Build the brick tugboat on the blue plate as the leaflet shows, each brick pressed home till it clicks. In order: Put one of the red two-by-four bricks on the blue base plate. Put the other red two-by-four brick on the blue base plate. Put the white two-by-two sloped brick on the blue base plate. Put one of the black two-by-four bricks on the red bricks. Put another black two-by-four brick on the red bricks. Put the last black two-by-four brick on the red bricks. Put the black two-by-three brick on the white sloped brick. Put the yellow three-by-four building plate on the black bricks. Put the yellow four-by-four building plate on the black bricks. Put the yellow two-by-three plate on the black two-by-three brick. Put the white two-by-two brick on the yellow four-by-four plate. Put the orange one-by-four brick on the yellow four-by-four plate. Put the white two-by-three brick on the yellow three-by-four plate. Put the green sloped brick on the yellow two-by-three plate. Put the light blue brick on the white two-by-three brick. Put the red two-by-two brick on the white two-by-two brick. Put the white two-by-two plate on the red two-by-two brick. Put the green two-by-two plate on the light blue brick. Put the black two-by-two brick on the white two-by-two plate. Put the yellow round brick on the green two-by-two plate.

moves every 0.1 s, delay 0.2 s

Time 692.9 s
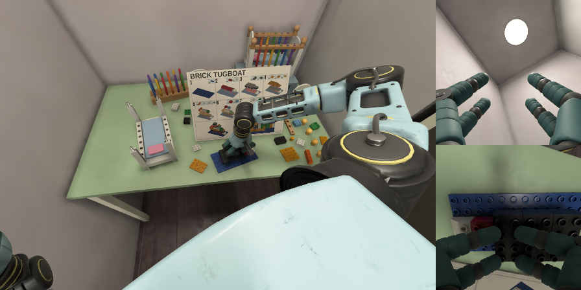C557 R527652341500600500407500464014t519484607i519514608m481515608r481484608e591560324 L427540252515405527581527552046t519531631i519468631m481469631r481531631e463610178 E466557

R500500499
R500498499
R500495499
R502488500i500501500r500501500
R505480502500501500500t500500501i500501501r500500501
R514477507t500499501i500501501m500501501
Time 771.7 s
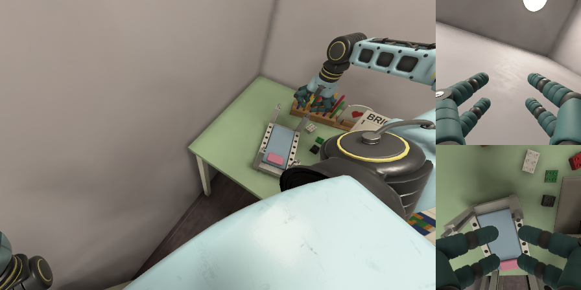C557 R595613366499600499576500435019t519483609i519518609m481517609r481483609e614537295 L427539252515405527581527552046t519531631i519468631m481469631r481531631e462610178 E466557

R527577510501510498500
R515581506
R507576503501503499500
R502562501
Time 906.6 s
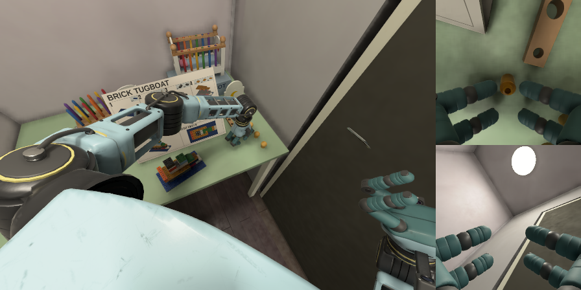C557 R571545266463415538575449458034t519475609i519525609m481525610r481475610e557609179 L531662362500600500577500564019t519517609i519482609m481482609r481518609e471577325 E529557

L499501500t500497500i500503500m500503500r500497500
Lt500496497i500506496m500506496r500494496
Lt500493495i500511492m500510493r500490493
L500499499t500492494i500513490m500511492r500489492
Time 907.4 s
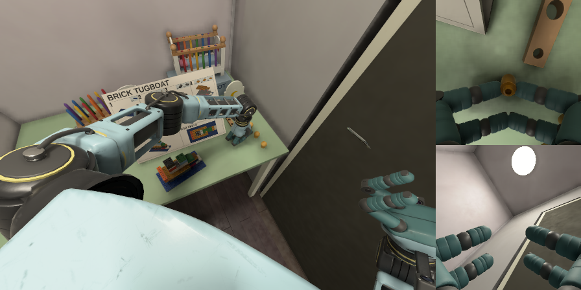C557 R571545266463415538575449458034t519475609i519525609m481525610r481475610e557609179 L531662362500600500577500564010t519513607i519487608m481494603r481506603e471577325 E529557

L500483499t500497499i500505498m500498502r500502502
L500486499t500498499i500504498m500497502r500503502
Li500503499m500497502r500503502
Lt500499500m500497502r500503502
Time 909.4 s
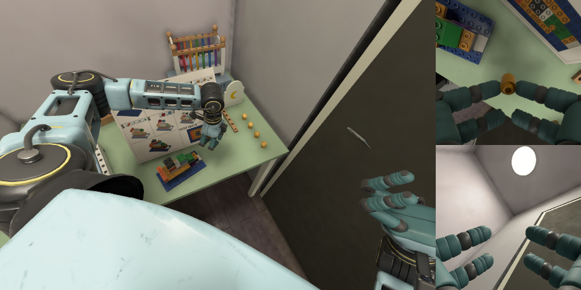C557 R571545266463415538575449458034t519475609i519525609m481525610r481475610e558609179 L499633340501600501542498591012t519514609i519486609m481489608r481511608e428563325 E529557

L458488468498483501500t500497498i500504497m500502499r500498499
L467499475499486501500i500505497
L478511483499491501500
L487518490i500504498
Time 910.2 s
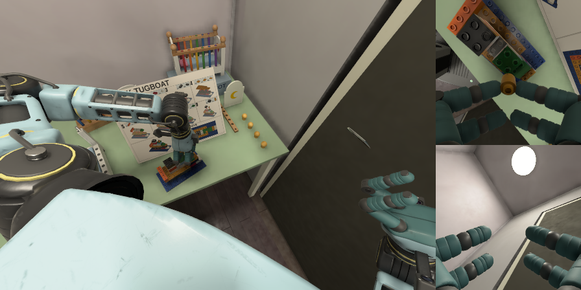C557 R571545266463415538575449458034t519475609i519525609m481525610r481475610e558609179 L478630325500600500515500599011t519513609i519486609m481490607r481510607e406555311 E529557

hold
hold
L500509499i500504498m500501500r500499500
L501516499t500497499
L500519499i500505498
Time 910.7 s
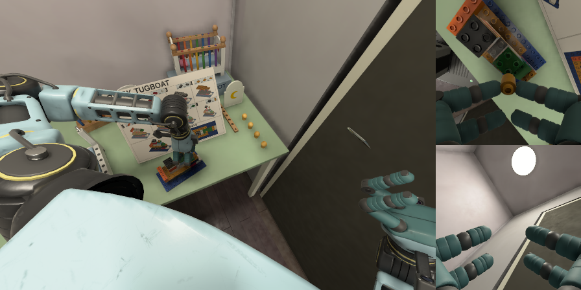C557 R571545266463415538575449458034t519475609i519525609m481525610r481475610e558609179 L478631325500600500514500599011t519513609i519486609m481489607r481511607e406555311 E529557

L500517499
L500512499t500498499i500504498
L500507499i500503498m500499500r500501500
L500504500t500499499m500498501r500502501
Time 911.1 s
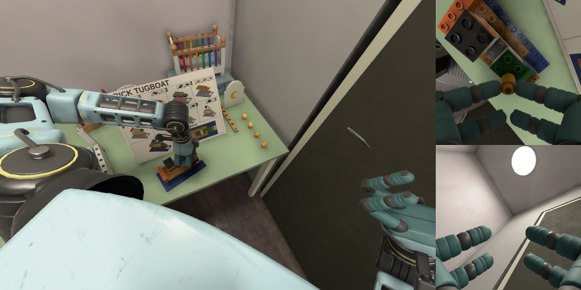C557 R571545266463415538575449458034t519475609i519525609m481525610r481475610e558609179 L478636324500600500514500599011t519513609i519486609m481490607r481510607e407557312 E529557

L499502501i500502498
L500501501i500502499
L501501501i500503498
L502501500t500498499i500504498m500501499r500499499
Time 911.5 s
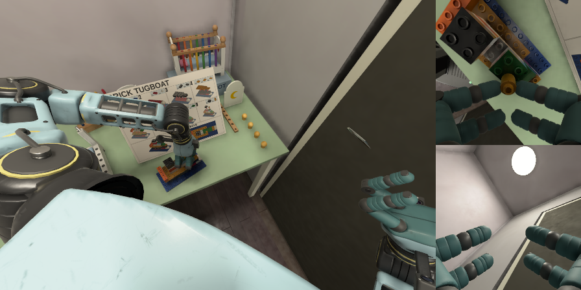C557 R571545266463415538575449458034t519475609i519525609m481525610r481475610e558609179 L478637325500600500514500599012t519514609i519486609m481489608r481511608e407558312 E529557

L502501498t500497499m500502499r500498499
L501501497i500505498
L500501497
L498501498i500504498
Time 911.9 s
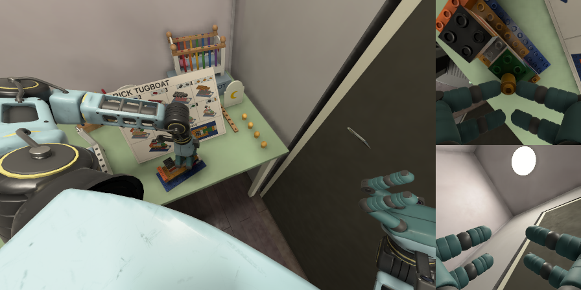C557 R571545266463415538575449458034t519475609i519525609m481525610r481475610e558609179 L479637325500600500514500599011t519513609i519486609m481490607r481510607e408558312 E529557

Lt500499499i500503498m500499500r500501500
L498501500i500502499m500498501r500502501
L499501501
Li500501499
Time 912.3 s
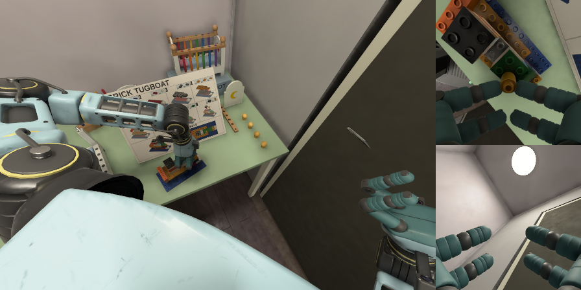C557 R571545266463415538575449458034t519475609i519525609m481525610r481475610e558609179 L478637324500600500514500599010t519513609i519487609m481490607r481510607e407558312 E529557

L501502500
hold
L501503499i500503498
Lt500498499m500501499r500499499
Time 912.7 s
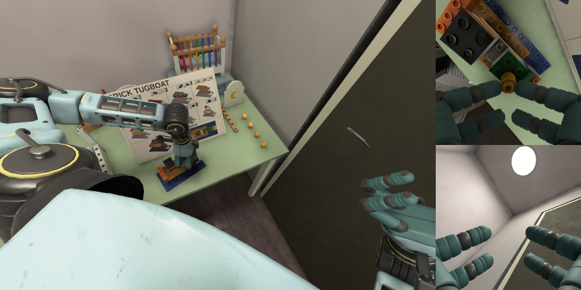C557 R571545266463415538575449458034t519475609i519525609m481525610r481475610e558609179 L478638324500600500514500599011t519513609i519486609m481489608r481511608e407557312 E529557

Lm500501500
hold
hold
L500499500
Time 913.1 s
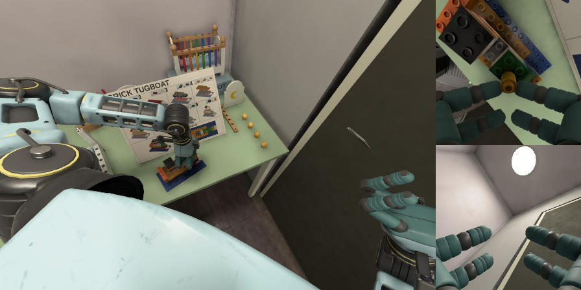C557 R571545266463415538575449458034t519475609i519525609m481525610r481475610e558609179 L478638324500600500514500599010t519513609i519487608m481489608r481511607e407558312 E529557

L500497500
L500496500
L500496500i500502500m500499500r500500501
Lt500499500r500501501
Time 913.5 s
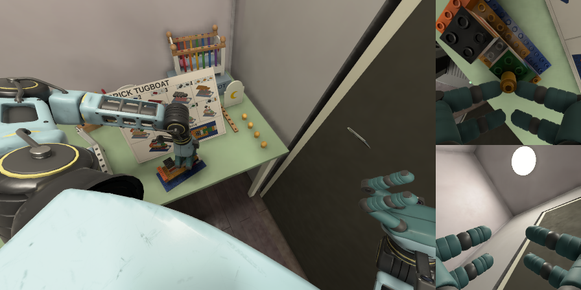C557 R571545266463415538575449458034t519475609i519525609m481525610r481475610e558609179 L478637324500600500514500599010t519513609i519487608m481490608r481511607e407558312 E529557

hold
L500500499i500502499
Li500501499
hold
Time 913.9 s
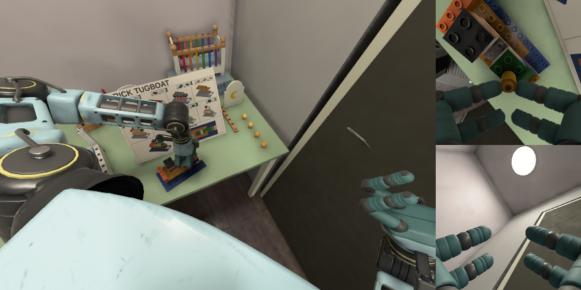C557 R571545266463415538575449458034t519475609i519525609m481525610r481475610e558609179 L478636325500600500514500599010t519513609i519487609m481489608r481511608e407557312 E529557

Lm500499500
L501501499m500499501r500501501
L502501499
L503502499
L502503499
hold
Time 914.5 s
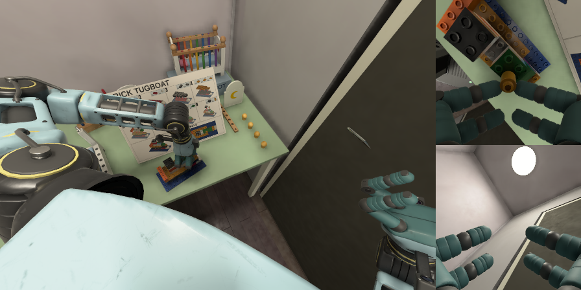C557 R571545266463415538575449458034t519475609i519525609m481525610r481475610e558609179 L479636324500600500514500599011t519513609i519486609m481488609r481512609e407557312 E529557

L500504499
L500503500
L499503501
L500502501
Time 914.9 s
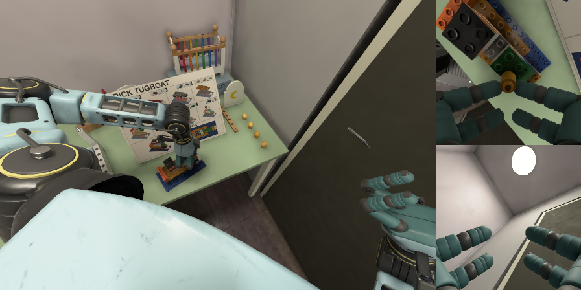C557 R571545266463415538575449458034t519475609i519525609m481525610r481475610e558609179 L479637324500600500514500599011t519513609i519486609m481488609r481512609e408558312 E529557

hold
L502501499i500501500
hold
L502501498
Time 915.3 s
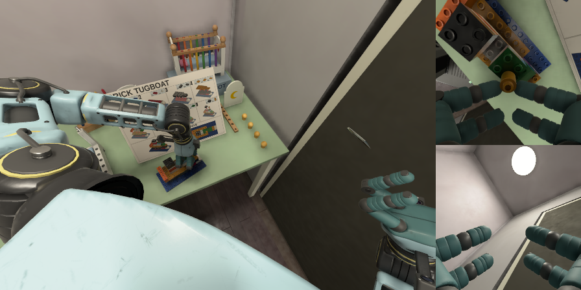C557 R571545266463415538575449458034t519475609i519525609m481525610r481475610e558609179 L479638325500600500514500599011t519513609i519486609m481488609r481512609e408558312 E529557

L500501497i500501499
L499501497
L498501498
L498501500
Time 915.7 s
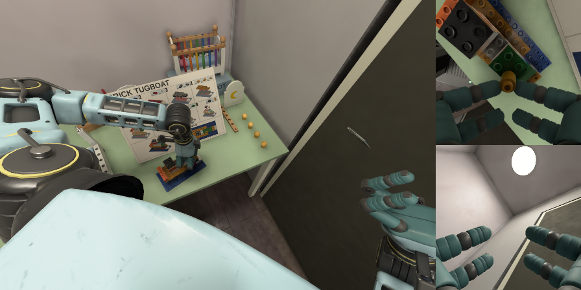C557 R571545266463415538575449458034t519475609i519525609m481525610r481475610e558609179 L479638324500600500514500599011t519513609i519486610m481488609r481512609e408558313 E529557

L498501501
L499501501
L501501501
hold
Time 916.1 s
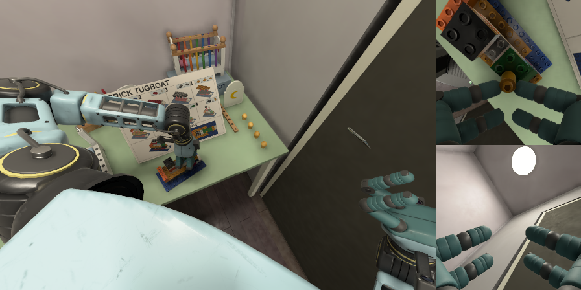C557 R571545266463415538575449458034t519475609i519525609m481525610r481475610e558609179 L479638324500600500514500599011t519513609i519486609m481488609r481512609e408558312 E529557

L501502500
hold
L500502499
hold
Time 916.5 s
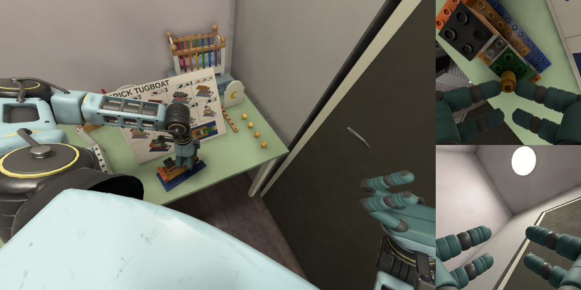C557 R571545266463415538575449458034t519475609i519525609m481525610r481475610e558609179 L479638324500600500514500599011t519513609i519486609m481488609r481512609e408558312 E529557

hold
Lt500501500m500499500r500501500
Lt500501500i500499500
Lt500508500i500494500m500493500r500507500
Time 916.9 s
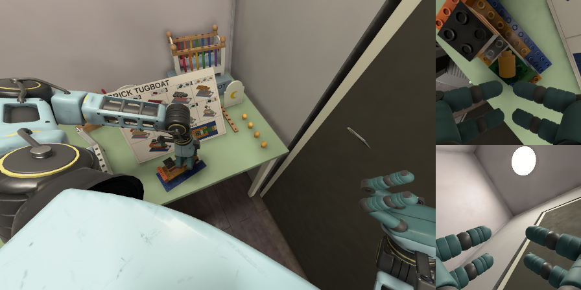C557 R571545266463415538575449458034t519475609i519525609m481525610r481475610e558609179 L479638324500600500514500599009t519512609i519487609m481488609r481512609e408558312 E529557

Lt500507500m500493500
hold
hold
L500500499
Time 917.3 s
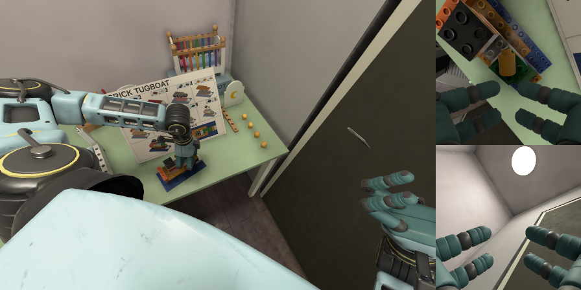C557 R571545266463415538575449458034t519475609i519525609m481525610r481475610e558609179 L479638324500600500514500599019t519518609i519483609m481483609r481517609e408558312 E529557

L500499499
L500496499
L500492500
L500488500t500499499i500502499m500502499r500498499
L500486500t500494496i500510494m500510494r500490494
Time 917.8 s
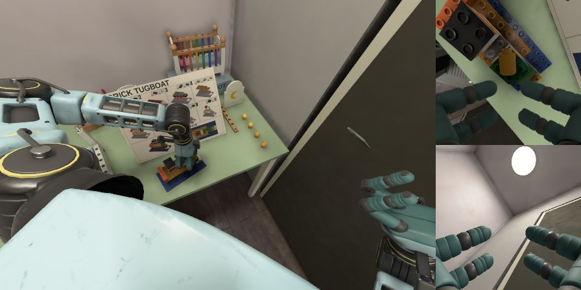C557 R571545266463415538575449458034t519475609i519525609m481525610r481475610e558609179 L479637324500600500514500599023t519520609i519481609m481480609r481519609e408558312 E529557

L500487499t500498499i500503498m500504498r500496498
Lt500493496i500510494m500510494r500490494
Lt500500501i500500501m500500501r500500501
Lt500495498i500507497m500507497r500493497
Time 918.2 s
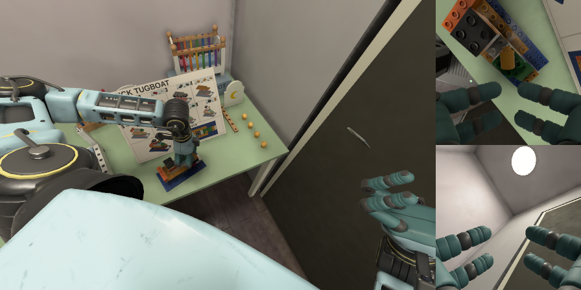C557 R571545266463415538575449458034t519475609i519525609m481525610r481475610e558609179 L479633324500600500514500599014t519516607i519486606m481486606r481514606e407557312 E529557

Lt500498503i500501505m500501505r500499505
L500500500m500501504
Lt500498503i500501504m500501504r500499504
Lt500496501i500503502m500503502r500496502
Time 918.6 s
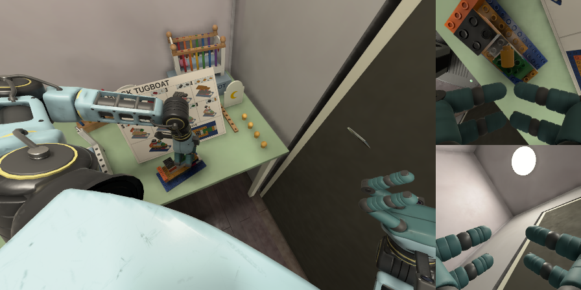C557 R571545266463415538575449458034t519475609i519525609m481525610r481475610e558609179 L479632324500600500514500599005t519512606i519491605m481491605r481509605e407556312 E529557

Lt500495500i500504500m500504500r500495500
Lt500495500i500504500m500505500r500496500
L500501499t500499499i500501499m500502499r500498499
L500502499t500495496i500508494m500509494r500491493
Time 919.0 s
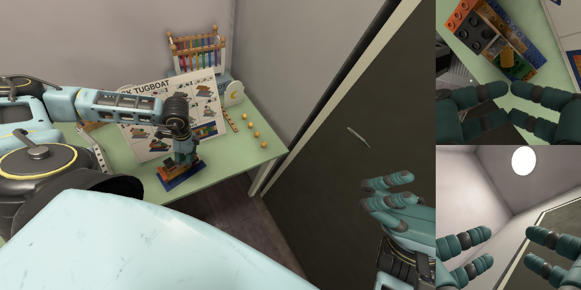C557 R571545266463415538575449458034t519475609i519525609m481525610r481475610e558609179 L479632324500600500514500599000t519509609i519493609m481492609r481507609e407556312 E529557

L500504499t500497498i500505497m500506496r500494496
L500505499t500498499i500503499m500503498r500497498
L500507499t500499499i500502499m500502498
L500508500t500499499i500502499m500502498r500498498
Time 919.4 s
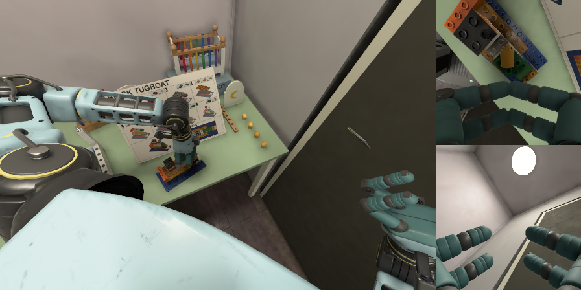C557 R571545266463415538575449458034t519475609i519525609m481525610r481475610e558609179 L479632324500600500514500599000t519507609i519495608m481494609r481505609e407556312 E529557

L500509500m500502498
L500510500t500499499e503500503
L500509499i500501499
Lm500502498r500498498
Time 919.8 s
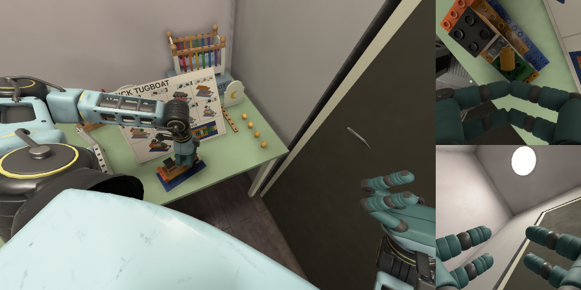C557 R571545266463415538575449458034t519475609i519525609m481525610r481475610e558609179 L479635324500600500514500599000t519507609i519495609m481493609r481506609e407557312 E529557

L500501499t500499499
L500494500
L500489500
L500486500
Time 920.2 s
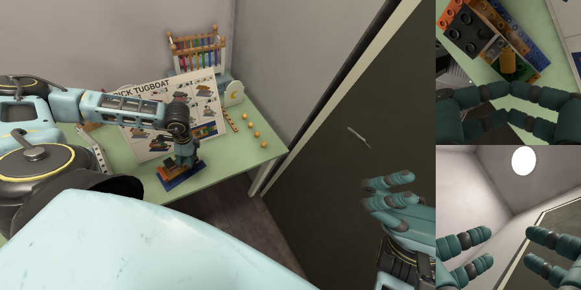C557 R571545266463415538575449458034t519475609i519525609m481525610r481475610e558609179 L479636324500600500514500599000t519507609i519494609m481493609r481506609e408557312 E529557

L500488499m500501499
Lr500499499
L500497499
hold
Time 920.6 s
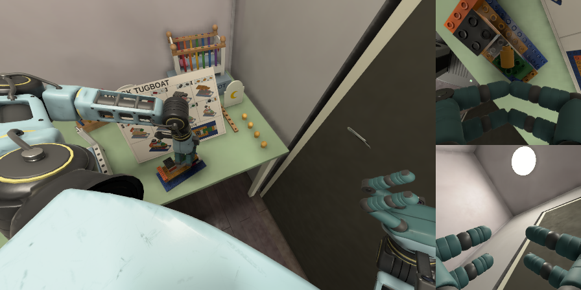C557 R571545266463415538575449458034t519475609i519525609m481525610r481475610e558610179 L479632324500600500514500599000t519507609i519494609m481493609r481506609e407555312 E529557

hold
hold
L495501501501498504500t500500499i500501499m500501499r500499499
L489502502501496508500t500503500i500497500m500497500r500503500
L485505502501495511500t500511500i500488500m500488500r500513500
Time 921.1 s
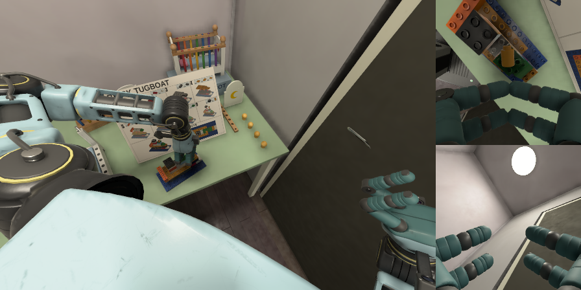C557 R571545266463415538575449458034t519475609i519525609m481525610r481475610e558609179 L479631324500600500514500599000t519507609i519494609m481493609r481506609e407555312 E529557

L484508502501495512500t500512500i500486500m500487500r500514500
L488507501501496509500t500509500i500489500
L493505500m500495500r500505500
Li500498500
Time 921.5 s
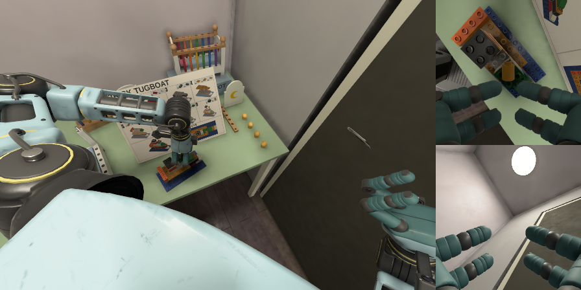C557 R571545266463415538575449458034t519475609i519525609m481525610r481475610e558609179 L474633325489599501509500600018t519518609i519484609m481483609r481517609e408556313 E529557

Lt500500501
Lm500501500
Lt500499500i500501500r500499500
L500503500
L500507500
L500511499
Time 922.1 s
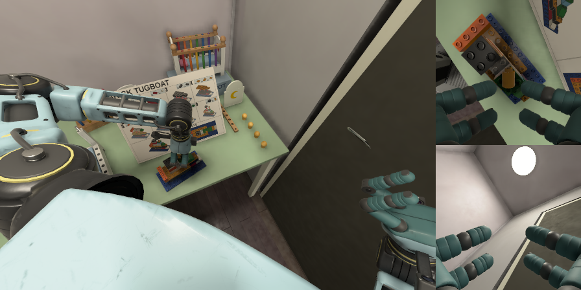C557 R571545266463415538575449458034t519475609i519525609m481525610r481475610e558609179 L473633325486599501508500600023t519520609i519480609m481480609r481520609e409557313 E529557

L500514499
L500514499
L500512500
L500509500
